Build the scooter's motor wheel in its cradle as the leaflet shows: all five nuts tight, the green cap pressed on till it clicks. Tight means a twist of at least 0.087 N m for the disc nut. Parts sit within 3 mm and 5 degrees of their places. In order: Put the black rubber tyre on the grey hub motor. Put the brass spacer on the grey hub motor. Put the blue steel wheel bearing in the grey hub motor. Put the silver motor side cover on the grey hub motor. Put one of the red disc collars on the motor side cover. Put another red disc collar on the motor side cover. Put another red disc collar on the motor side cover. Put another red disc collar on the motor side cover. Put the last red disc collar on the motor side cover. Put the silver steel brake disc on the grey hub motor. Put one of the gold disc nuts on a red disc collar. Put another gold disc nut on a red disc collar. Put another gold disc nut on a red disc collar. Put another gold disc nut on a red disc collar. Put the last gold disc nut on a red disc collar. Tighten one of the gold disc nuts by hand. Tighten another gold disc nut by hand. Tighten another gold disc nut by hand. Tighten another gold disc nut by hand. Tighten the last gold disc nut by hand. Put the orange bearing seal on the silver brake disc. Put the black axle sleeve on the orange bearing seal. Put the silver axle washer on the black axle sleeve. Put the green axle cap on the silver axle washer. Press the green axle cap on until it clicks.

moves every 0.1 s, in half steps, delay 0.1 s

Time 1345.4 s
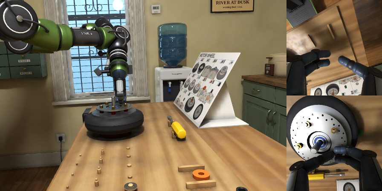C510 R478543454500600499491501600007t500487629i512511630m488511630e415476413 L465528538500600500542500591016t500517629i512484631m488484631e376484496

Ri500504501m500504501
Rt500499500
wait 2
R500498498500468500500
R501498498500436500500
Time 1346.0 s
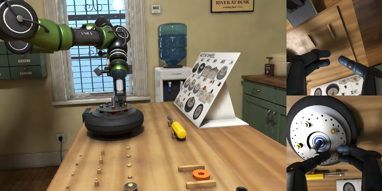C510 R478543454500600499491501600014t500484630i512515631m488515631e414476413 L465528538500600500542500591016t500517629i512484631m488484631e376484496

R500500498500408500500
R500500498500400500500
R500498498500396500500
R500498498500396500500
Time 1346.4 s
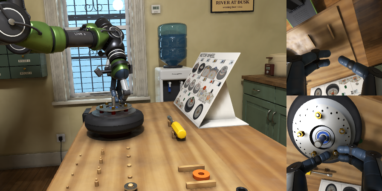C510 R479543454500600500445500584014t500484630i512515631m488515631e408479407 L465528538500600500542500591016t500517629i512484631m488484631e376484496

R500498500502396500500
R500500500501396498500
R500500500501396498500
R500498500501402498500
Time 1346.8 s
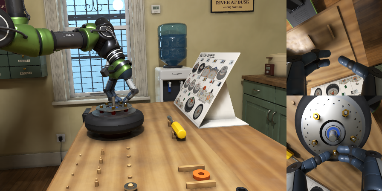C510 R479543455499600500408499539014t500484630i512515631m488515631e401482400 L465528538500600500542500591016t500517629i512484631m488484631e376484496

R498498500501430498500
R497498503
R495498503
R495500505500496500500
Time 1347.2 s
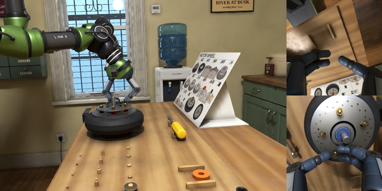C510 R479543455500600500400500503014t500484630i512515631m488515631e398483397 L465528538500600500542500591016t500517629i512484631m488484631e376484496

hold
hold
hold
R498498499
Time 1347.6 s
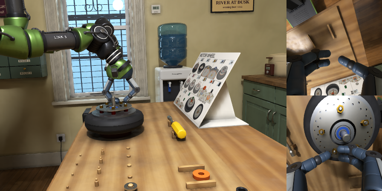C510 R479543456500600500400500502014t500484630i512515631m488515631e398483397 L465528538500600500542500591016t500517629i512484631m488484631e376484496

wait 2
Rt500505500i500495500m500494500
hold
Rt500505500i500495500m500494500
Rt500505500i500495500m500494500
Rt500505500i500499500m500494500
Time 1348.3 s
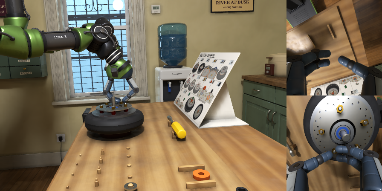C510 R479543456500600500400500502004t500489630i512511631m488509631e398483397 L465528538500600500542500591016t500517629i512484631m488484631e376484496

Rt500503498i500497498m500498498
Rt500509492i500491494m500495495
Rt500513488i500487491m500492493
Rt500509493i500489493m500495496
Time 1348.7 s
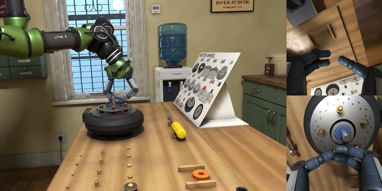C510 R479543456500600500400500502000t500493627i512511631m488504628e398483397 L465528538500600500542500591016t500517629i512484631m488484631e376484496

Rt500509494i500487492m500496498
Rt500508495
Rt500505497i500490494m500500501
Rt500503499i500491495m500502501
hold
Rt500504499i500490495m500499500
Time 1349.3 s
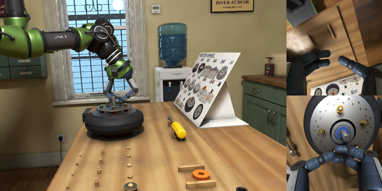C510 R479543456500600500400500502000t500492628i512510631m488503628e398483397 L465528538500600500542500591016t500517629i512484631m488484631e376484496

R498502499
R498506499t500506497i500490494m500498499
R498510499t500507496i500488492m500497498
R498514499500504500500t500509495i500487492m500496498
R500514498500524500500t500510494i500485491m500495497
R500512498500548500500t500511493i500484490m500495497
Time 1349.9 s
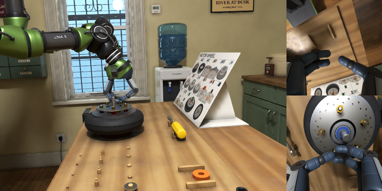C510 R479543456501600500400501505000t500493627i512511631m488501627e399483397 L465528538500600500542500591016t500517629i512484631m488484631e376484496

R500512498500566500500t500513492i500482489m500494496
R500512498500574500500
R500512498500576500500t500512493
R500512498500578500500
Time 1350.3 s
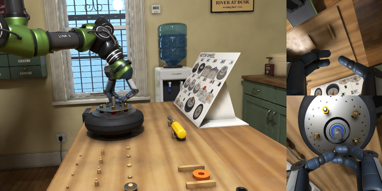C510 R479543456500600500409500542000t500493627i512511631m488500627e402482402 L465528538500600500542500591016t500517629i512484631m488484631e376484496

R501512498500578500500t500514490i500484491
R501512498500576500500
R500512498500554500500
hold
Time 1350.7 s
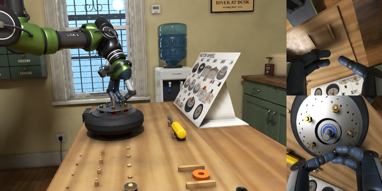C510 R480543455500600500433500574000t500493626i512512631m488499626e407479407 L465528538500600500542500591016t500517629i512484631m488484631e376484496

R498510500500512500500
hold
hold
hold
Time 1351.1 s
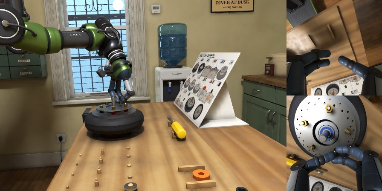C510 R480543455500600500437500578000t500494626i512512631m488499626e408479408 L465528538500600500542500591016t500517629i512484631m488484631e376484496

R498506500t500507496i500491496m500498499
R498504500t500499500i500499500m500499500
R498502500t500498500i500501500m500501500
R498498500t500497500i500503500m500503500
Rt500497500i500505500m500504500
R498494499500500500500t500494501i500505500m500510501
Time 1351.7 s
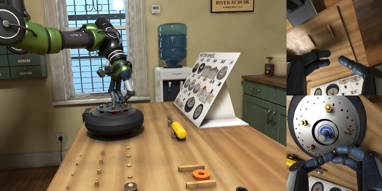C510 R480543456500600500437500578000t500491626i512514631m488501626e408479408 L465528538500600500542500591016t500517629i512484631m488484631e376484496

Rt500495502i500501500m500511503
Rt500496503m500509503
Rm500506503
hold
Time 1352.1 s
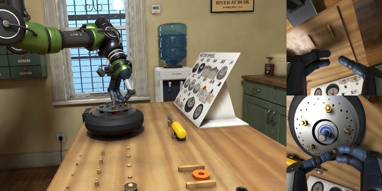C510 R480543456500600500437500578012t500485629i512516631m488512629e408479408 L465528538500600500542500591016t500517629i512484631m488484631e376484496

Rt500499501
Rt500499500
R498498499500482500500
R496498501500452500500
R494500500500422500500
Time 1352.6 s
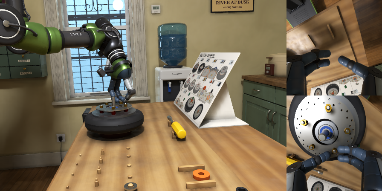C510 R480543456500600500434500575014t500484629i512515631m488514631e407480407 L465528538500600500542500591016t500517629i512484631m488484631e376484496

R492500500500404500500
R494498500500396500500
R494498500501396498500
R493498498501396498500
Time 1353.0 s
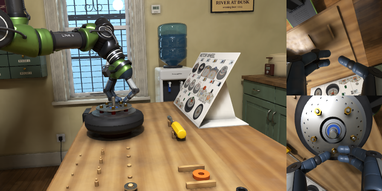C510 R479543456499600499405499531014t500484629i512515631m488514631e401482400 L465528538500600500542500591016t500517629i512484631m488484631e376484496

R493500498501396498500
R495498497501412498500
R498498499501444498500
hold
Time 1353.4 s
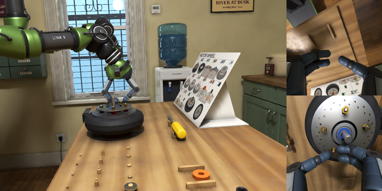C510 R478543456500600499403500477014t500484629i512515631m488514631e396483394 L465528538500600500542500591016t500517629i512484631m488484631e376484496

R498500500500492500500
hold
hold
hold
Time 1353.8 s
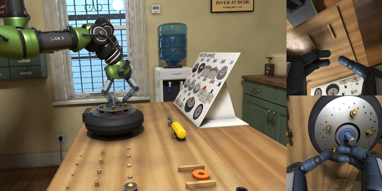C510 R478543456500600499404500471014t500484629i512515631m488514631e396483394 L465528538500600500542500591016t500517629i512484631m488484631e376484496

Rt500504500i500496500m500496500
Rt500505500i500495500m500495500
Rt500505500i500495500m500495500
Rt500505500i500495500m500495500
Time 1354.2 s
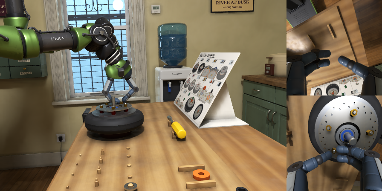C510 R478543456500600500404500471005t500488629i512511631m488510631e396483394 L465528538500600500542500591016t500517629i512484631m488484631e376484496

Rt500505500i500495500m500495500
Rt500501500i500499499m500498500
Rt500506495i500494496m500497497
Rt500512490i500489492m500493494
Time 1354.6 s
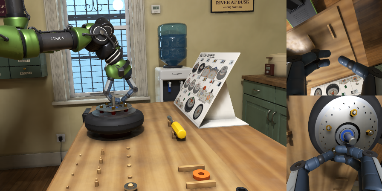C510 R478543456500600499404500471001t500490629i512510631m488506630e396483394 L465528538500600500542500591016t500517629i512484631m488484631e376484496

Rt500516487i500485490m500489492
Rt500513490m500492495
Rt500513491i500484490m500494497
hold
Ri500483490
hold
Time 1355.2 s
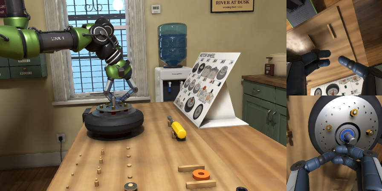C510 R478543456500600499404500471000t500493627i512511631m488500626e396483394 L465528538500600500542500591016t500517629i512484631m488484631e376484496

hold
R497502497
R497506497
R497508497
R497512497500504500500
R500512498500524500500
R500512498500548500500
R501512498500566500500
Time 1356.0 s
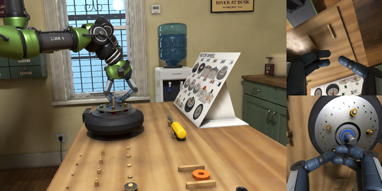C510 R478543456501600500403500477000t500493627i512511631m488500626e397483395 L465528538500600500542500591016t500517629i512484631m488484631e376484496

R501512498500574500500t500513493i500482489m500495497
R501510498500578500500
R501510496500578500500
R499510496500580500500
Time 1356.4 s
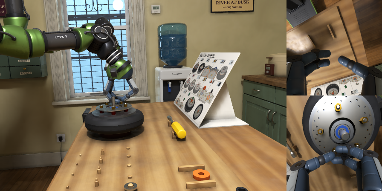C510 R479543456500600500401500517000t500493627i512511631m488500626e401482400 L465528538500600500542500591016t500517629i512484631m488484631e376484496

R499510496500576500500
R499510496500556500500
Rt500512494i500481488
hold
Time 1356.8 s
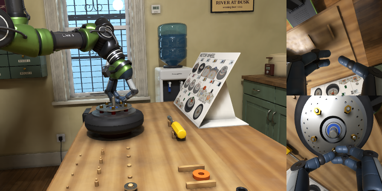C510 R479543456500600500415500552000t500493627i512511631m488500626e404481404 L465528538500600500542500591016t500517629i512484631m488484631e376484496

hold
hold
R496508499t500509496i500485491m500496498
R496506499t500503498i500494497m500499499
R496502499t500499500i500501500m500501500
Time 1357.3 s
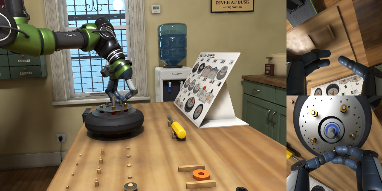C510 R479543456500600499416500555000t500493627i512511631m488500627e405481404 L465528538500600500542500591016t500517629i512484631m488484631e376484496

R496500499t500498500i500502500m500502500
R498498499t500496500i500504500m500503500
Rt500495500i500505500m500504500
R498496499t500493502m500511502
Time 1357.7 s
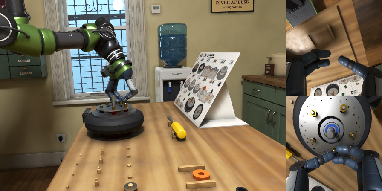C510 R479543456500600499416500555001t500490627i512514631m488502627e404481404 L465528538500600500542500591016t500517629i512484631m488484631e376484496

Ri500501500m500511503
Rt500497502
Rm500505502
hold
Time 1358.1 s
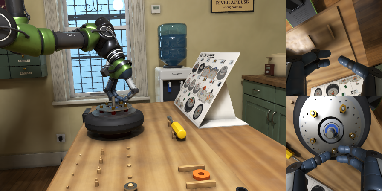C510 R479543456500600499416500555013t500484629i512516631m488513629e404481404 L465528538500600500542500591016t500517629i512484631m488484631e376484496

Ri500499500
R498500499500492500500
R498498499500480500500
R496498499500474500500
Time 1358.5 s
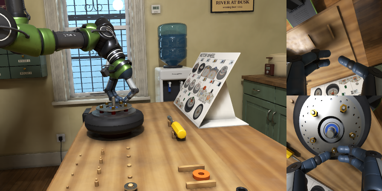C510 R479543456500600499414500551014t500484629i512515631m488515630e404481404 L465528538500600500542500591016t500517629i512484631m488484631e376484496

hold
R497500497
hold
hold
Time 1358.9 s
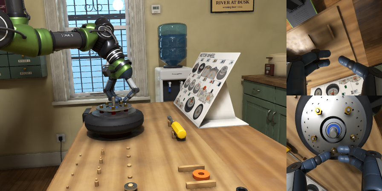C510 R479543456500600499410500544014t500484629i512515631m488515630e403481403 L465528538500600500542500591016t500517629i512484631m488484631e376484496

hold
Rt500504501i500495500m500496501
hold
Rt500505500i500494499m500495500
Rt500506500i500494500m500494500
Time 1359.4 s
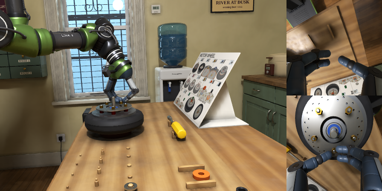C510 R479543456500600499410500544006t500488630i512511631m488511631e403481403 L465528538500600500542500591016t500517629i512484631m488484631e376484496

Rt500505500i500500499m500495500
Rt500500499i500500499m500495499
Rt500506495i500493496m500496497
Rt500504497i500495498m500500498
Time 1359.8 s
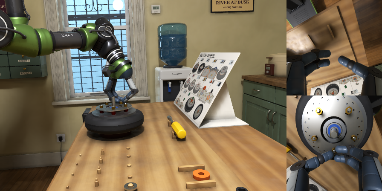C510 R479543456500600499410500544000t500491629i512511631m488505630e403481403 L465528538500600500542500591016t500517629i512484631m488484631e376484496

Rm500500499
Rt500502499
Rt500503499i500494497
Rt500504498m500499500
hold
Ri500493496m500499499
R498500499t500505497i500492496m500498499
R498502499
R498506499
R498508499t500507496i500491495m500498499
R498512499
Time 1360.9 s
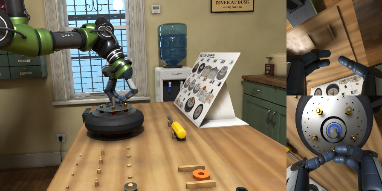C510 R479543456500600499410500544000t500493628i512511631m488503628e403481403 L465528538500600500542500591016t500517629i512484631m488484631e376484496

R498514499500512500500
R500512498500536500500t500507496i500489495m500498499
R499512496500558500500
R499512496500570500500
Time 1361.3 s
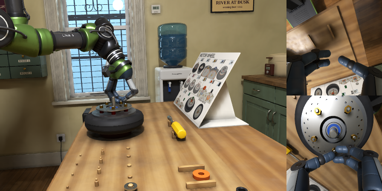C510 R480543456500600500415500553000t500493627i512512631m488503628e405481405 L465528538500600500542500591016t500517629i512484631m488484631e376484496

R499510496500576500500t500508496i500487493m500497498
R497510495500578500500
R497510495500580500500
R497508495500580500500t500509495i500486492m500497498
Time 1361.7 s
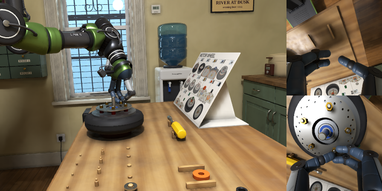C510 R480543456500600500444500583000t500493627i512512632m488502627e410478410 L465528538500600500542500591016t500517629i512484631m488484631e376484496

R497508495500566500500
R497508497500542500500t500511494i500485492m500496498
hold
Rt500511493i500484490m500496497
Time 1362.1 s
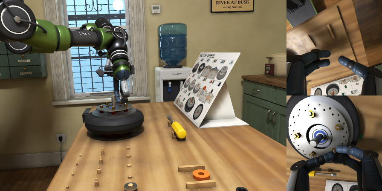C510 R480543455500600500473500596000t500493627i512512632m488501627e414476413 L465528538500600500542500591016t500517629i512484631m488484631e376484496

R496508499500504498500
Rt500512492i500483490m500496497
hold
Rt500510494i500487492
R496504499t500503498i500495498m500499499
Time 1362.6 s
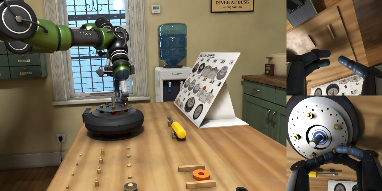C510 R480543455500600500475500597000t500493627i512512631m488501627e414476413 L465528538500600500542500591016t500517629i512484631m488484631e376484496

R496502499t500499500i500501500m500501500
R496500499t500498500i500502500m500502500
R496496499t500496500i500504500m500503500
Rt500495501i500505501m500504500
R498494499t500493502i500505500m500510502
Rt500494502i500501499m500510503
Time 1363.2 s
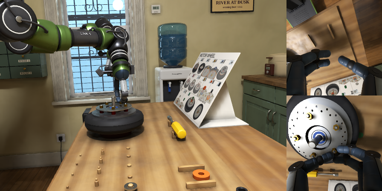C510 R480543455500600500475500597005t500488627i512516632m488505627e414476413 L465528538500600500542500591016t500517629i512484631m488484631e376484496

Rt500497502i500499499
Rm500504502
hold
hold
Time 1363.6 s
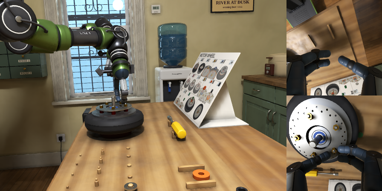C510 R480543455500600500475500597014t500484629i512516631m488514630e414476413 L465528538500600500542500591016t500517629i512484631m488484631e376484496

R498500500500472500500m500501500
R496500501500442500500
R494500501500418500500m500501500
R494498501500408500500
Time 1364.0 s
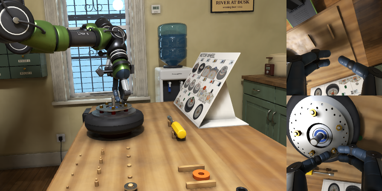C510 R480543456500600500453500588014t500484629i512516631m488515630e411478410 L465528538500600500542500591016t500517629i512484631m488484631e376484496

R494498500500406500500
R496498499500406500500
R496498499500406498500
R496498499501406498500
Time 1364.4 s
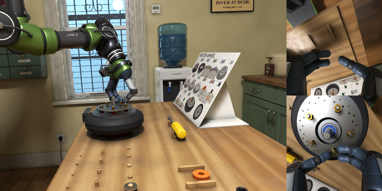C510 R479543456499600499415500552014t500484629i512516631m488515630e404481404 L465528538500600500542500591016t500517629i512484631m488484631e376484496

R494498500501406498500
R494498500502406500500
R493500498500406500500
R495500497501410498500
